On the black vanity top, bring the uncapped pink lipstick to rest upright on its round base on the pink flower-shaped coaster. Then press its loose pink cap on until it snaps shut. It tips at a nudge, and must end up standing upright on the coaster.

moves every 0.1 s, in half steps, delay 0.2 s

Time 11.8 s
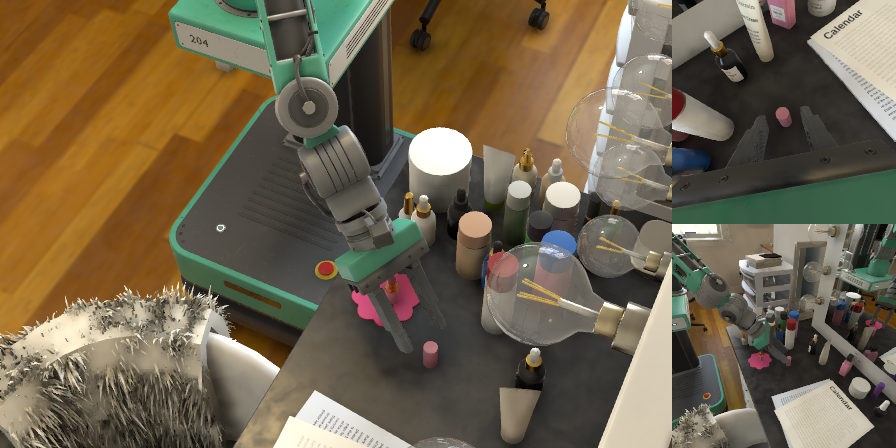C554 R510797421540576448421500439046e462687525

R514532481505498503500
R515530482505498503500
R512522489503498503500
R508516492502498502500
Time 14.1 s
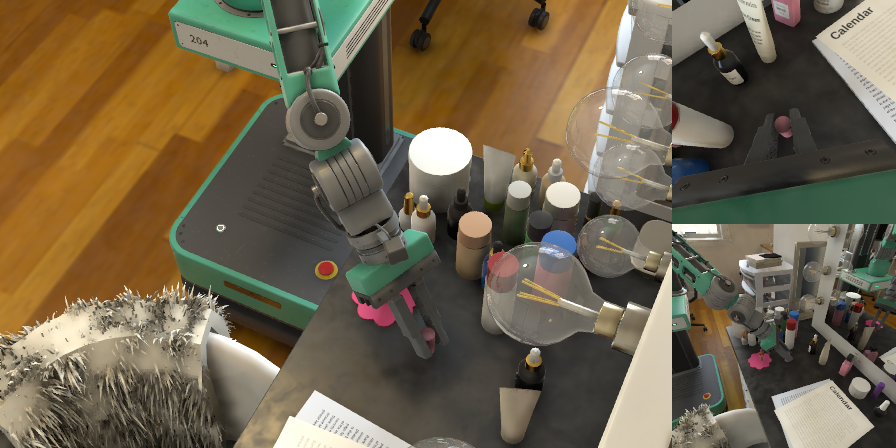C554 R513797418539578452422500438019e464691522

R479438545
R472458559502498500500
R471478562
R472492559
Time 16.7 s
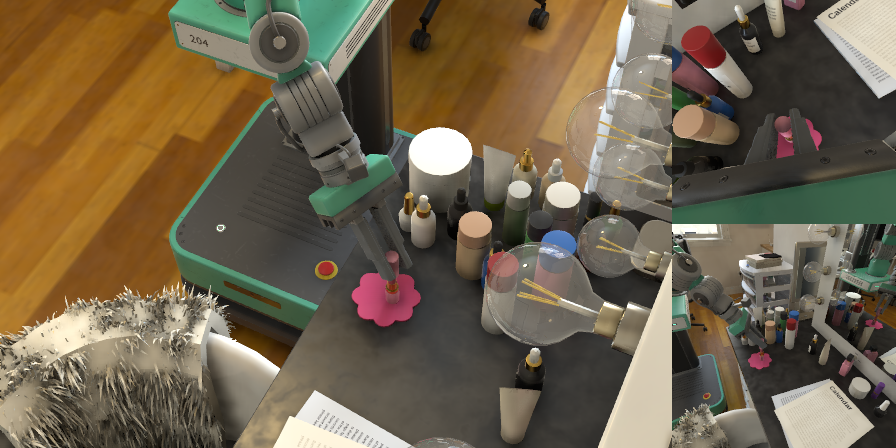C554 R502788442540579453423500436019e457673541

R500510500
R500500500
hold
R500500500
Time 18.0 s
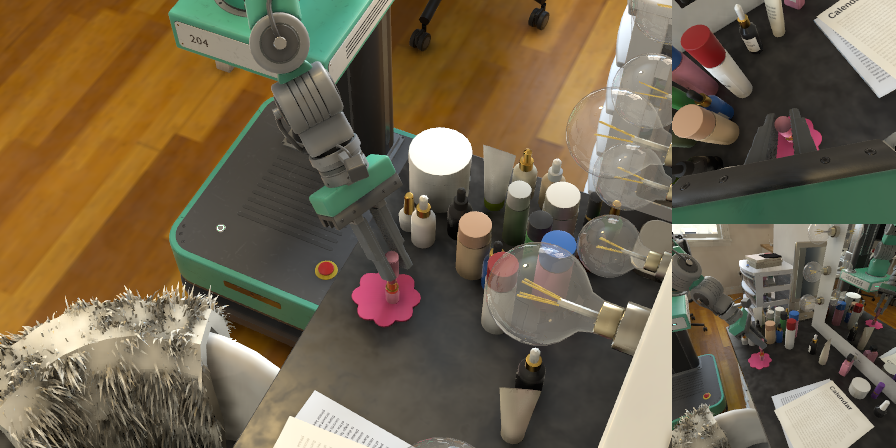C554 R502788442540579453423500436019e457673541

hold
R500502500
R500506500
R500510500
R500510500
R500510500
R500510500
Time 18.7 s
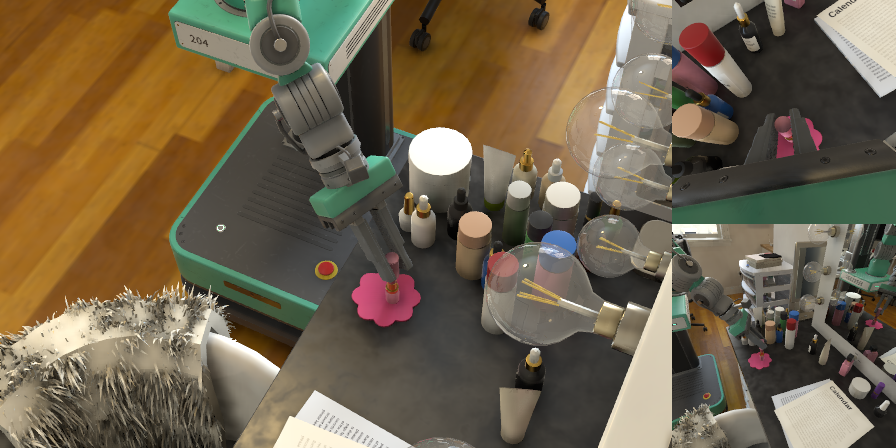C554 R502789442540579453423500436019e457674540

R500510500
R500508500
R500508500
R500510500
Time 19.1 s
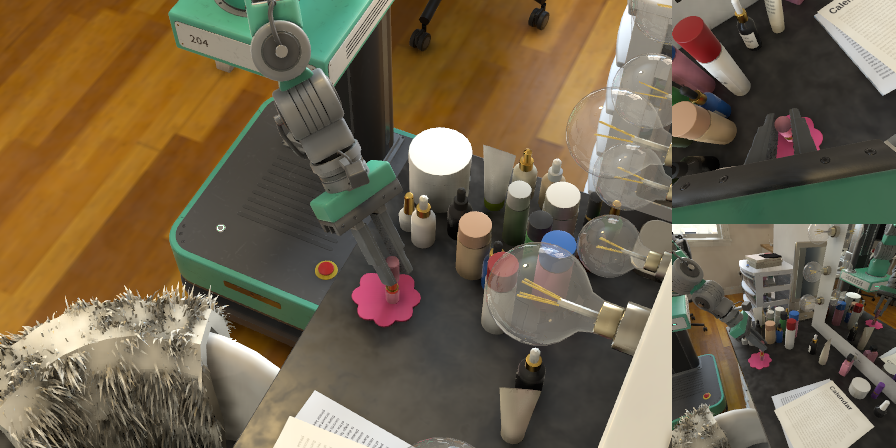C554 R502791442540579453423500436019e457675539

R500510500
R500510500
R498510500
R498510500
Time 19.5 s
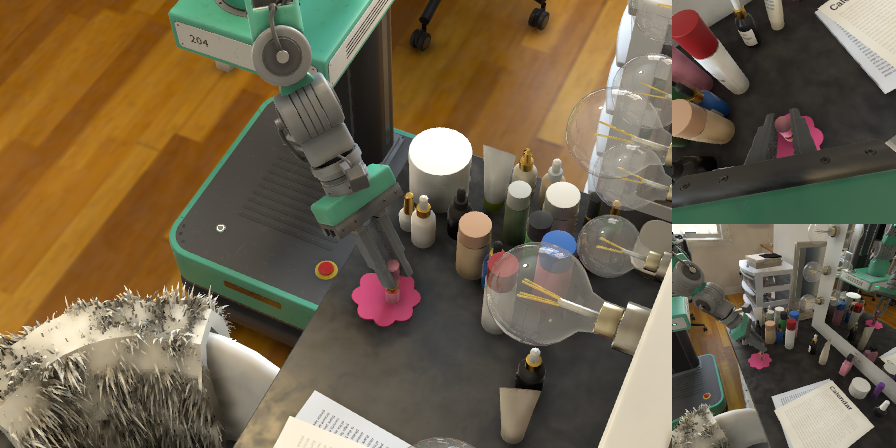C554 R502793442540579453423500436019e457676538

R500508500
R500508500
R500510500
R500508500
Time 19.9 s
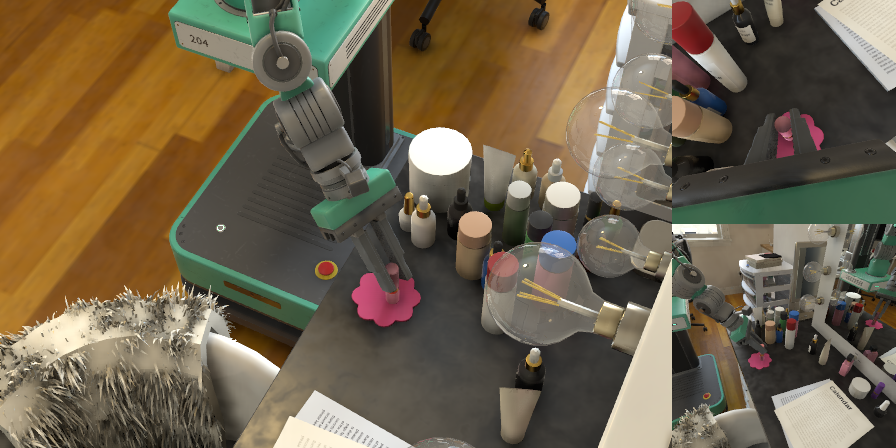C554 R502796442540579453423500436019e458677537

R500500500
hold
hold
hold
hold
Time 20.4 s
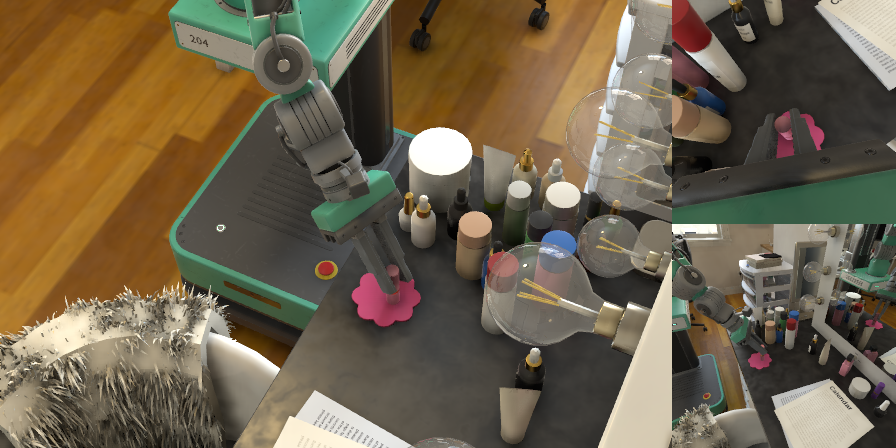C554 R502796442540578452423500436019e458677537

hold
R500504500
R500508500
R500510502
R498514502
R498518502
R498522502502500502500
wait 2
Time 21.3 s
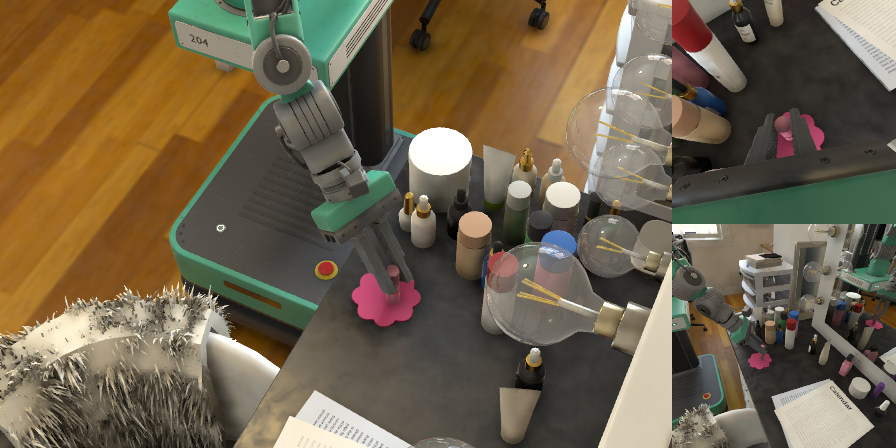C554 R502796442540578452423500436019e458677536

R500510502
R500502502
R500500502
R498500502500500500540
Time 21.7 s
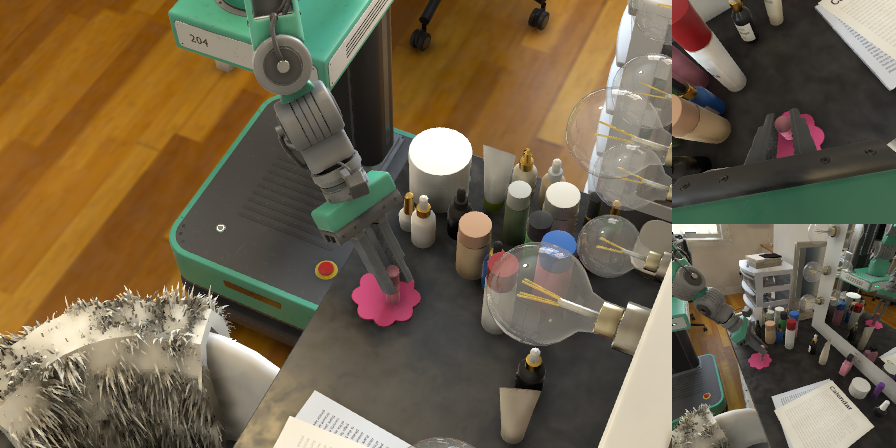C554 R502796442540578452423500436019e458677536

R500500500500500500540
R500500500500500500540
R500500500500500500540
R500500500500500500535
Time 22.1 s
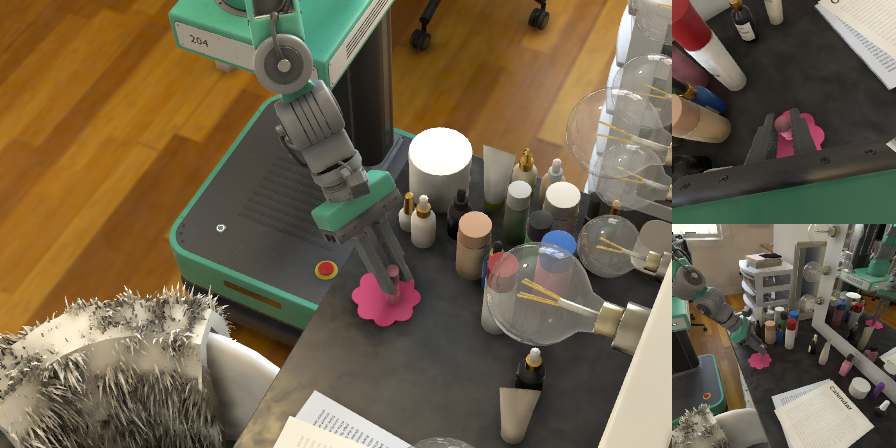C554 R502796442540579452423500436020e458677537

hold
hold
hold
R498496500
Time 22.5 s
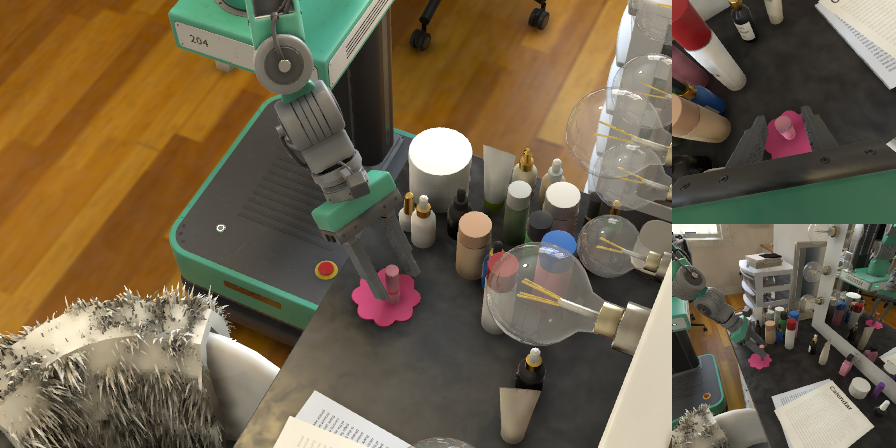C554 R502797442539579453423500436052e458677537

R492484508
R483468518
R476452530
R471442535
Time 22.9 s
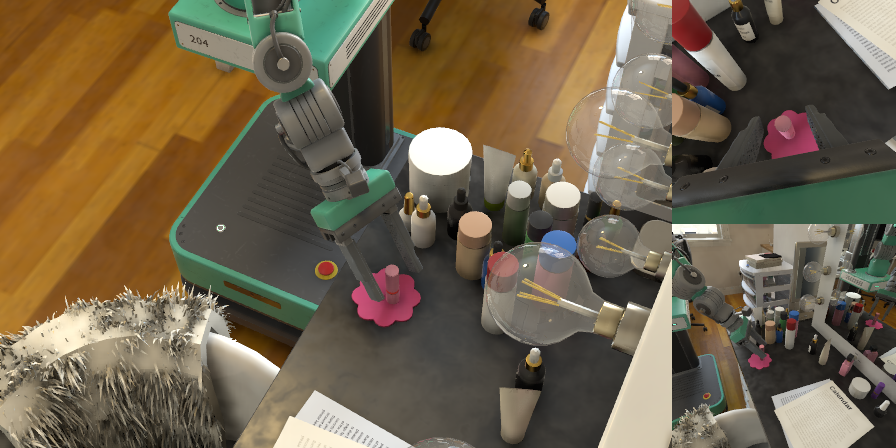C554 R501794443540579452423500436060e457675540

R469440535
R473444535
R476452530
R480462523
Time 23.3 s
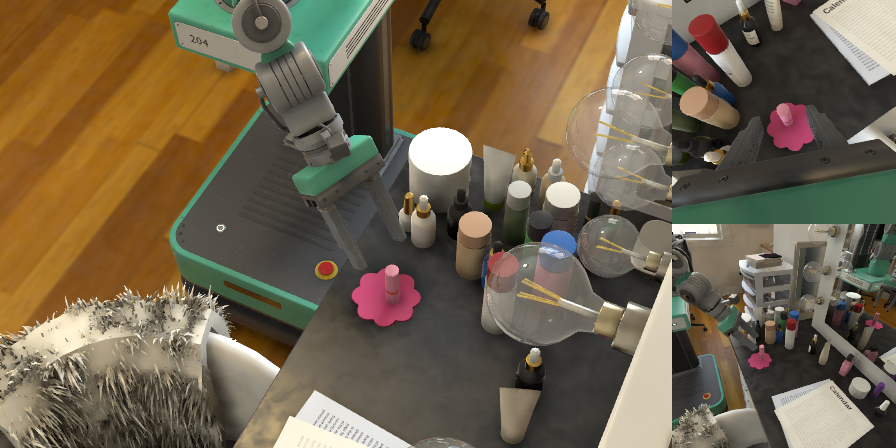C554 R496784449540578452423500436060e454669549

R488478513
hold
hold
hold
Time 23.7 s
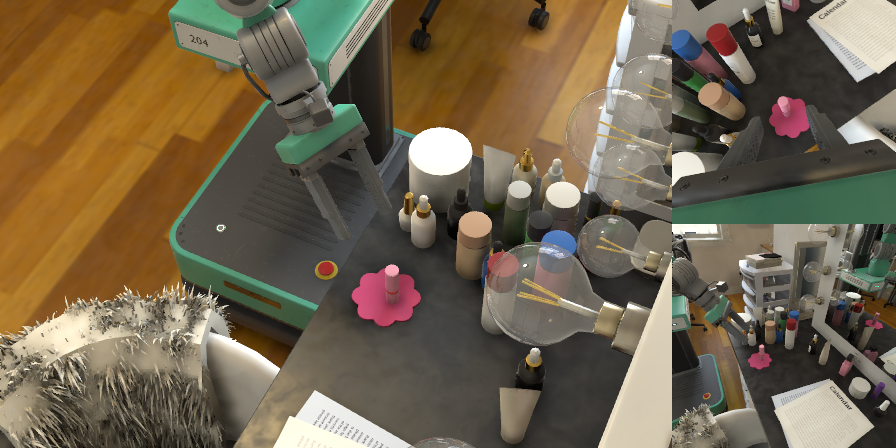C554 R492776454539578452423500436060e452665558

hold
hold
hold
hold
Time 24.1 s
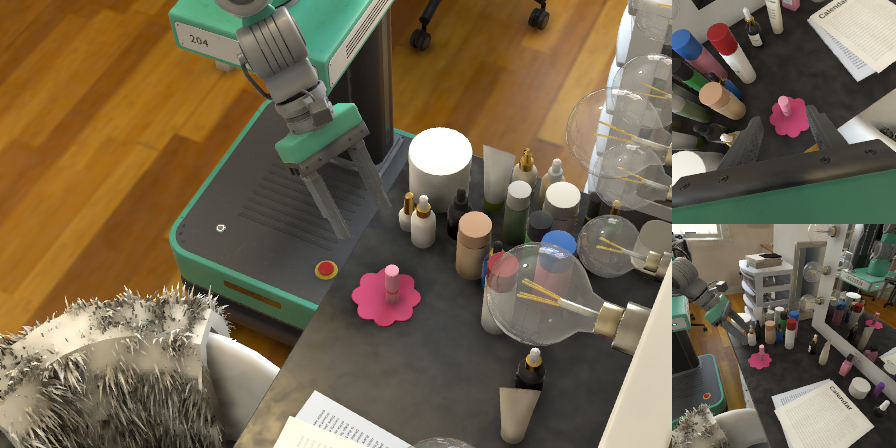C554 R492776454539579452423500436060e452665557

hold
hold
hold
hold
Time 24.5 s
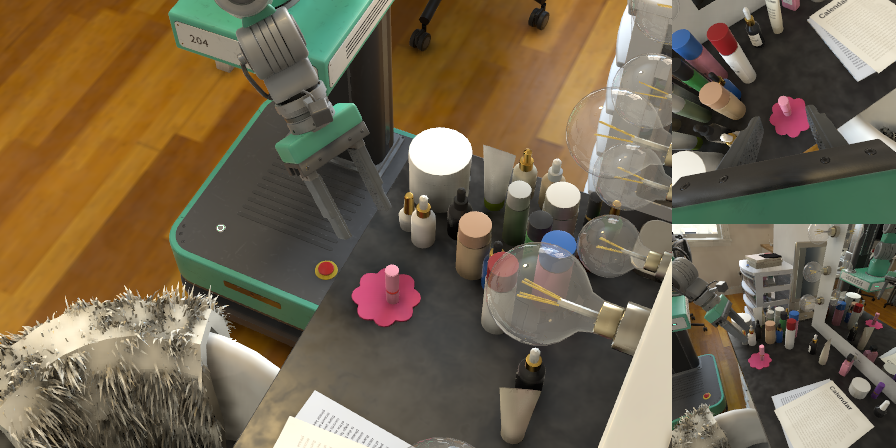C554 R492776454539579452423500436060e452665557

done
